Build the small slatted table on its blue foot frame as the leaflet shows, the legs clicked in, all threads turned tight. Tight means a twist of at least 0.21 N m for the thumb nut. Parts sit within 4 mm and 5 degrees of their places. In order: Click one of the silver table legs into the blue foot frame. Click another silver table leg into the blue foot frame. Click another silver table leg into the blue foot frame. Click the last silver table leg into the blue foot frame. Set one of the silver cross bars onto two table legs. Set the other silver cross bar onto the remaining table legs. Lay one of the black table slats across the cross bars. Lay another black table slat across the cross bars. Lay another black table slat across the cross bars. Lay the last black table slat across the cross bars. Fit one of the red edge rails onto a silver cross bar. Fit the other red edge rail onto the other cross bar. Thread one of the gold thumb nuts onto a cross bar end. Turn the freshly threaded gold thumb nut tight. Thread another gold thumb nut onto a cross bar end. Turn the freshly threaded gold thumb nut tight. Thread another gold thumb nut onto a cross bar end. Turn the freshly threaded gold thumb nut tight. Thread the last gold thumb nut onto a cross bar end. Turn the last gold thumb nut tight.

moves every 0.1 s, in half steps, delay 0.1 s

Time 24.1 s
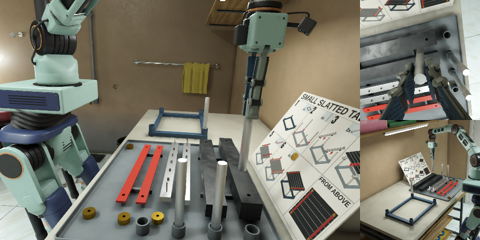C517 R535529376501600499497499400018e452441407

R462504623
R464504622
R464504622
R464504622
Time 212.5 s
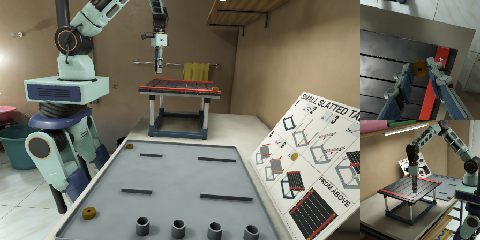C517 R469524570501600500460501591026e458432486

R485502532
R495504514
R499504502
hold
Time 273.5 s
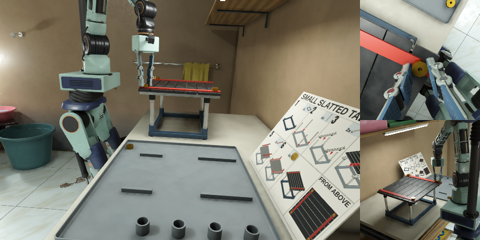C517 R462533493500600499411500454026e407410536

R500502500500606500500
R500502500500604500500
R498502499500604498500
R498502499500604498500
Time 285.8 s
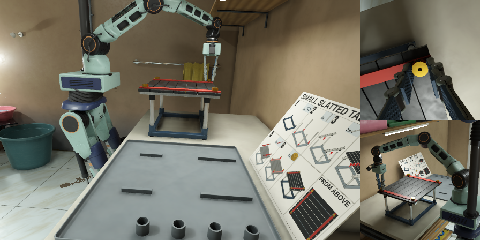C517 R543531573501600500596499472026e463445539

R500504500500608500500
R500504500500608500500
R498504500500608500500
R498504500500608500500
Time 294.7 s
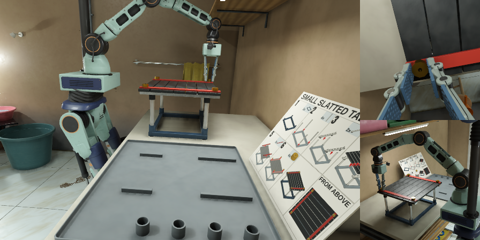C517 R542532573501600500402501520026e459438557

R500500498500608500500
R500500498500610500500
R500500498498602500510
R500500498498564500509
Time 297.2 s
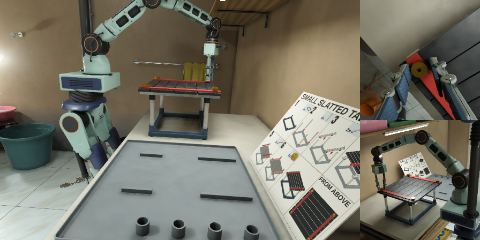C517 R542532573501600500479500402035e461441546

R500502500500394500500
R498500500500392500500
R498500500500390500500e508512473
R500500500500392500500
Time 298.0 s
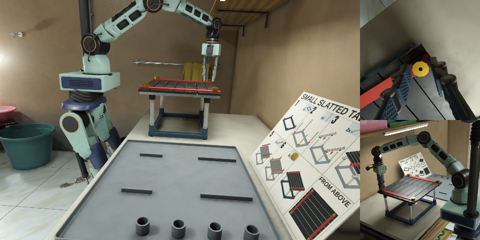C517 R542532572501600500598499482035e464446537

R500500502500392500500
R502500500500394500500
R500500500500394500500
R500500500500392500500
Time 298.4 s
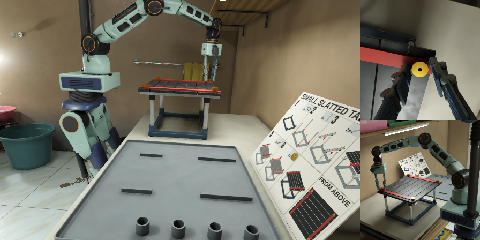C517 R542532572501600500581500559035e465449533

R500500500500392500500e507520480
R500502500500400500500
R500500500500438500500
R498500500500478500500
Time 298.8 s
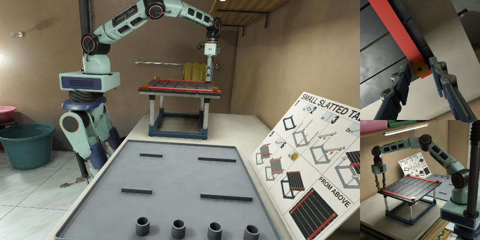C517 R543532572501600500519500598035e467453529

R500500500
R502500500500502500483
R500500500500502500500
hold
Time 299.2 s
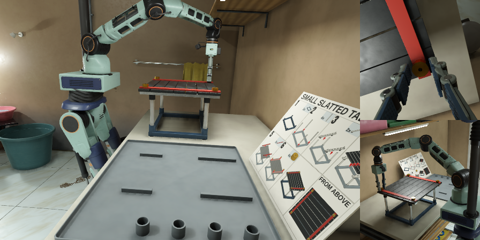C517 R543532572501600500516500599029e467453529

hold
hold
hold
R500500500500544500500
R500500500500588500500
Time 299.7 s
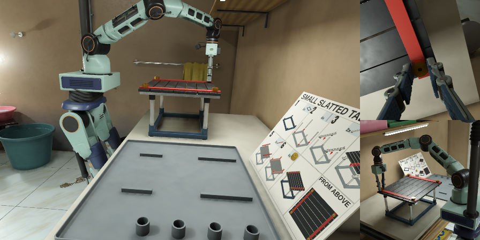C517 R543532572501600500519500598026e466452530

R500500500500606500500e493486514
R500500500500606500500
R500500500500606500500
R500500500500606500500
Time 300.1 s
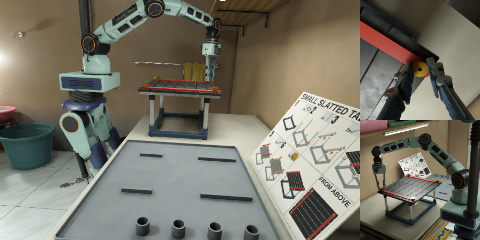C517 R543532573501600500583500556026e465448534

R500500500500606500500
R500500500500606500500e496486516
R500500498500606500500
R500500498500606500500
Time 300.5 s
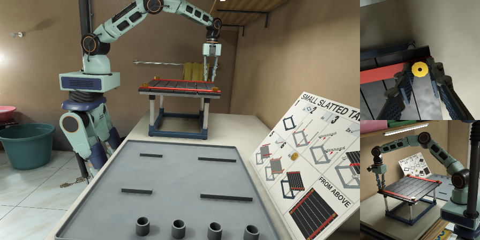C517 R543532573501600500598499480026e464445538

R500502500500606500500
R500502500500606500500
R500502500500606500500e495492520
R500502498500606500500
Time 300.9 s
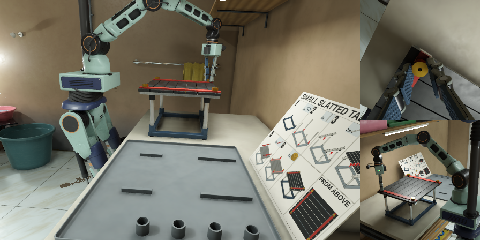C517 R542532573501600500554499416026e462442543

R500502498500606500500
R500502498500608500500
R500502498500606500500
R500502498500606500500e498494519
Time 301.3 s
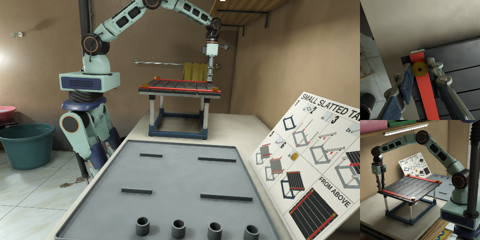C517 R542532573501600500477500403026e461440548

R500502498500606500500
R500502498500606500500
R500502498500606500500
R500502498500606500500
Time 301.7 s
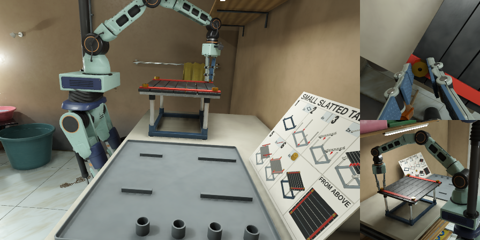C517 R542532573501600500415501448026e460439553

R500500498500608500500
R500500498500606500500e496498517
R500500498500606500500
R500500498500606500500
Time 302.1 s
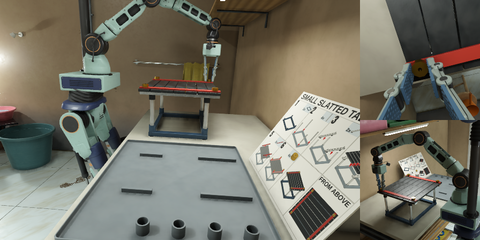C517 R542532573501600500403501525026e459438557

R500500498500608500500
R500500498498600500510
R500500498498562500509
R500500500500522500500
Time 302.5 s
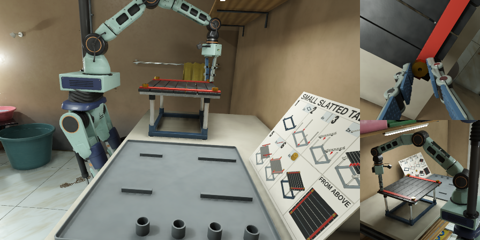C517 R542532573501600499445501584031e459438562

hold
hold
R500500500
hold
hold
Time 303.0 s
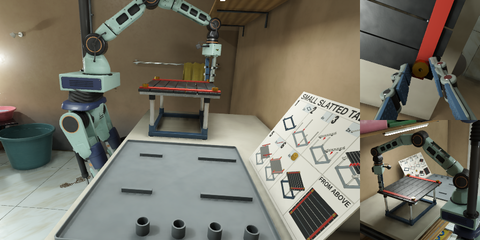C517 R542532573501600500449501586035e458438562

R500500500500454500500
R500500500500408500500
R500500500500392500500e505500470
R500500500500392500500
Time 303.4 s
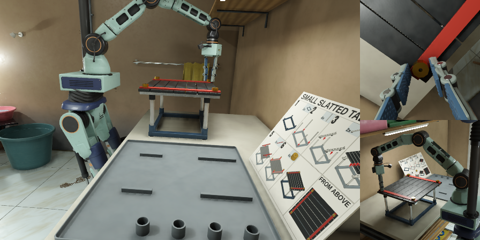C517 R542532573501600500412501548035e459438558

R500500500500390500500
R500502500500390500500
R500502500500392500500
R500500500500392500500
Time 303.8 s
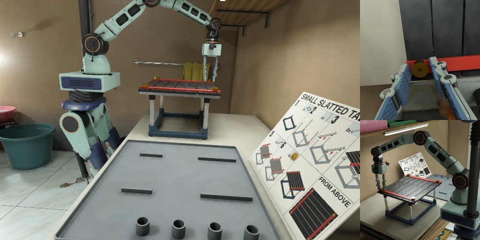C517 R542532573501600500405501469035e460439553

R500500500500390500500
R500500500500390500500
R500500500499392502500e507512471
R500498500499390502500
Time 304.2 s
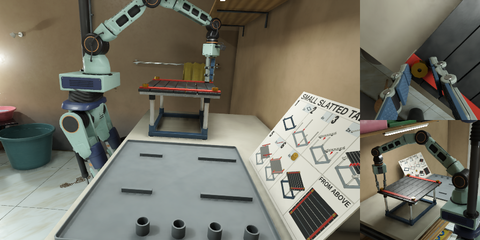C517 R542532573501600499458500409035e461440548

R500500500500390500500
R499500502500392500500
R498500500500392500500
R502500500500398502500
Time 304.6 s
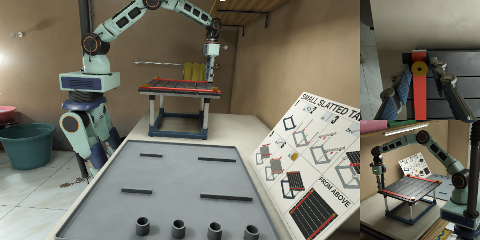C517 R542532573501600499538499407035e462442543

R502502500500436502500
R500500500500478500500
hold
R500500500500500500483
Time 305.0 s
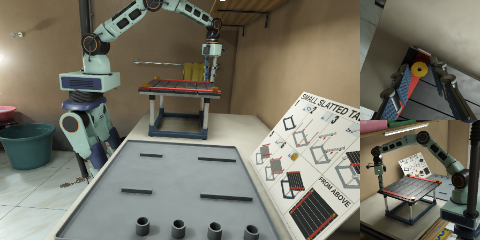C517 R542532573501600499562499422035e462443542

hold
hold
hold
hold
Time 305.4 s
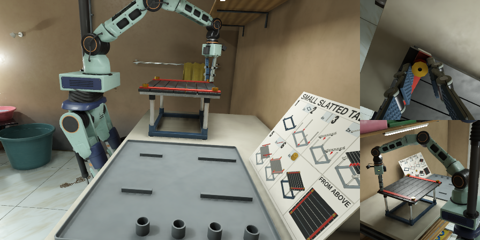C517 R543532573501600499563499422026e463443542

hold
R500500500500542500500
R500500500500584500500e495492512
R500500500500600500500
R500500500500600500500
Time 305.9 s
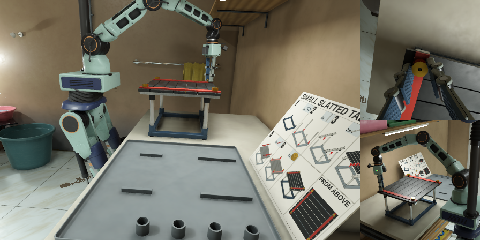C517 R542532573501600500527499404026e462442544

R500500500500600498500
R500500498500602498500
R500500498500602500500
R500500498500600500500e496496517
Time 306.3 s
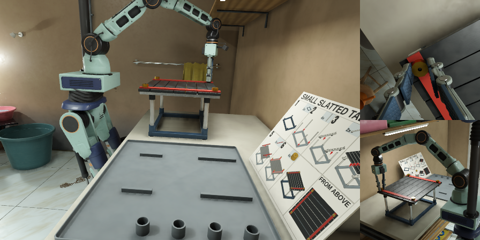C517 R542533573501600500453500412026e461440549

R500500498500600500500
R500500498500600500500
R500500498500602500500
R500500498500600500500
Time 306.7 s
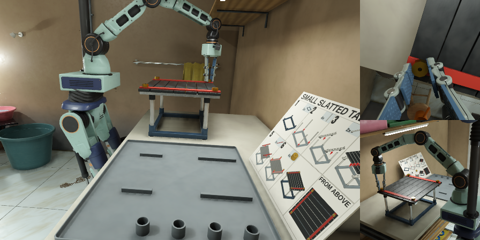C517 R542533573501600500405501467026e460439554

R500500498500600500500
R500500498498596500500
R500500498498560500500e498498509
R500500498498522500500
